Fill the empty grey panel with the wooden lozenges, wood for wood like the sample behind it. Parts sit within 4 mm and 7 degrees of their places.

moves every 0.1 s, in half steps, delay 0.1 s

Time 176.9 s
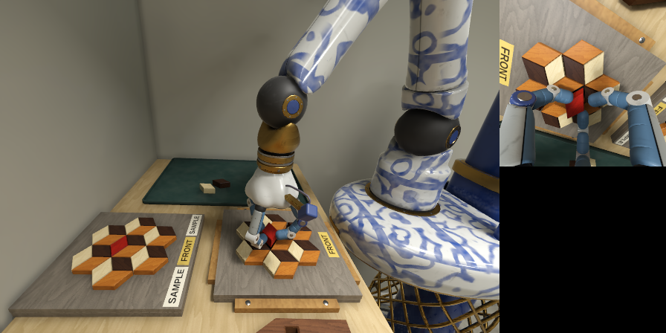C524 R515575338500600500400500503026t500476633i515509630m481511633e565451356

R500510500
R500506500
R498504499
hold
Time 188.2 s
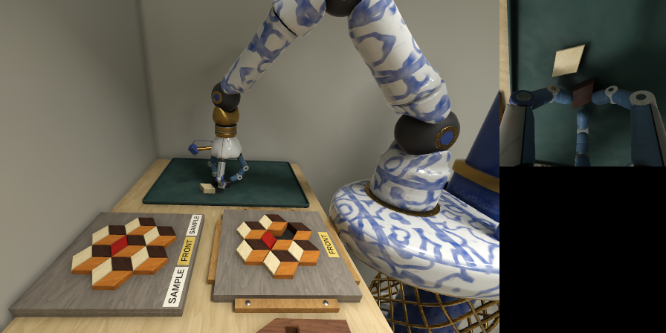C524 R488580402501600500516500599028t500476632i519512632m483510631e541466370

R501462498i497496498
R504456495
R510460485i497495498
R521474468500504500500
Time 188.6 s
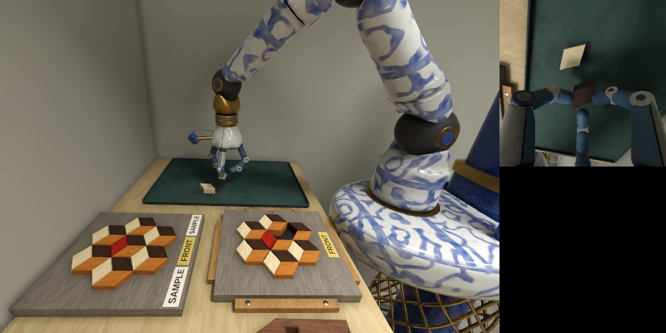C524 R489571401500600500516500599026t500477633i519512632m485509630e546461368

R534488445500508500500
R546496424500510500500
R555498411500510500500
R559498406500512500500
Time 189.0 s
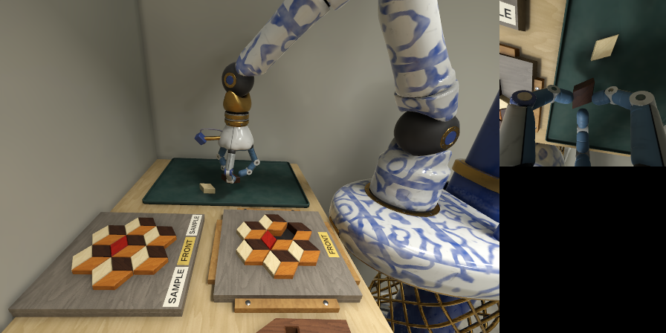C524 R499570385500600500523500597026t500477633i519512632m485509630e556454362

R560500404500512497500
R561500403500512497500i498494498
R558502403498512499500
R560504404498512499500
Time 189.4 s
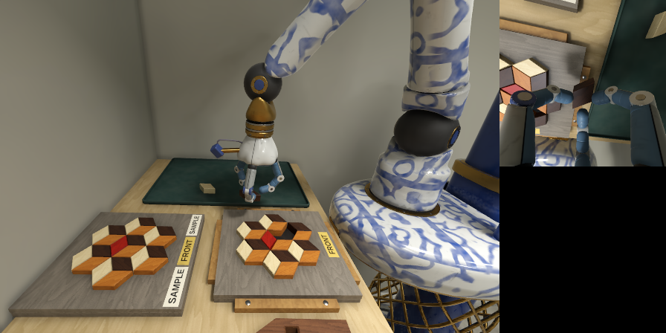C524 R511570367500600501531499595026t500476633i519512632m485509630e566450357

R556508409500512500500
R550510420500510500500
R538510438498508499500
R526508459
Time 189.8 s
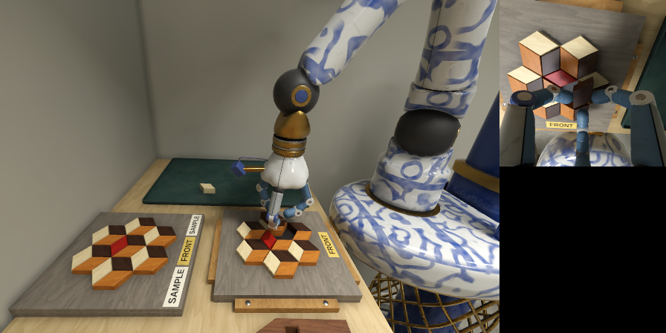C524 R523572347500600501539499592026t500476633i520512633m485509630e576448352

R513506477498502499500
hold
R501500498
hold
hold
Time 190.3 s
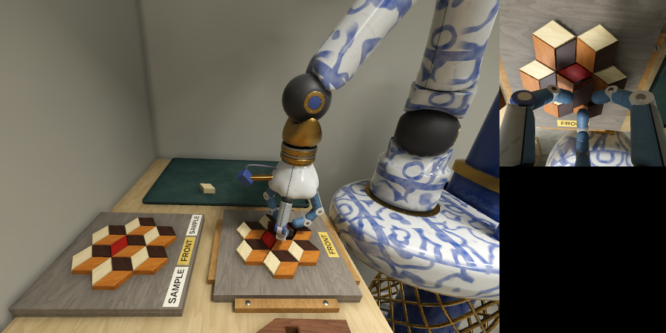C524 R525573344501600500540499592026t500476633i520512633m485509630e576448351

R500502503500504500500
R500506503500506500500
R502510501
R500512500
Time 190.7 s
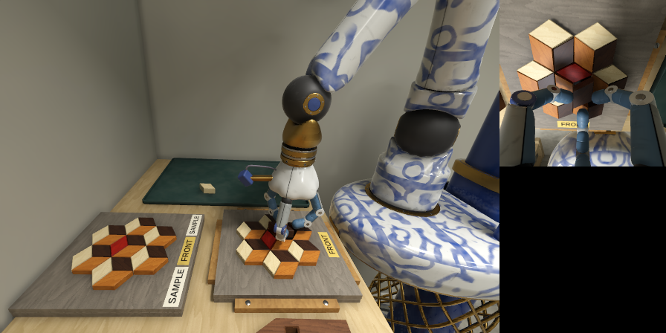C524 R525574344501600500542499591026t500476633i520512633m485509630e576448351

R499512502
R499510502
R498508499
R497506497
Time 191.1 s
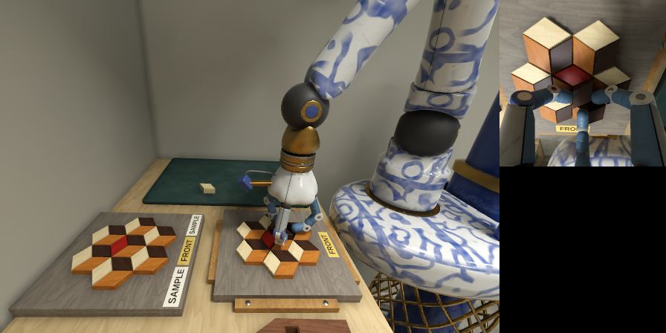C524 R525576344501600500542499591026t500476633i520511633m485509630e574449349

hold
hold
hold
Rt500502499i498497499
Rt500501500i499500500
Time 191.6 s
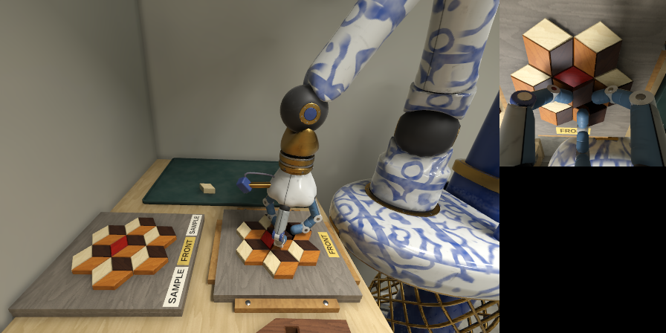C524 R525577344501600500542499591026t500476633i520511633m485509630e573450349

Rt500499500i501501500m499501500
Rt500498500i502501500m498501500
Rt500497500i503501500m497502500
Rt500494500i506503500m491505502
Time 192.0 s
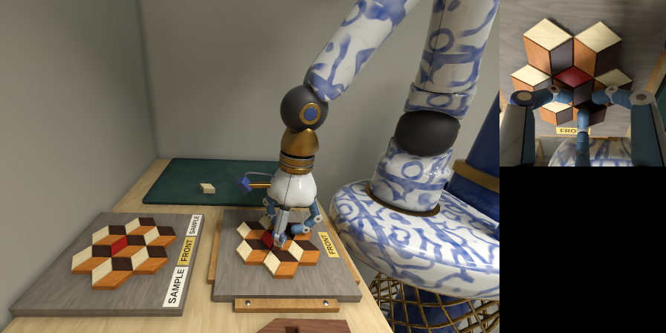C524 R525577344501600500542499591028t500476633i520512633m485509630e573450349

Rt500496500i504502500
Rm493504502
hold
hold
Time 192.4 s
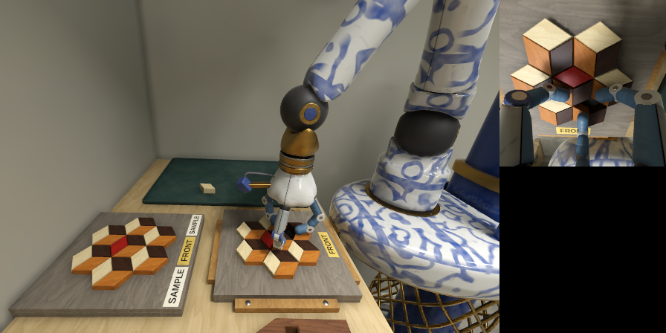C524 R525577344501600500542499591041t500471633i525514633m477514632e573450349

R500492500
R500482500
R494474508500496500500
R481470520500490500500
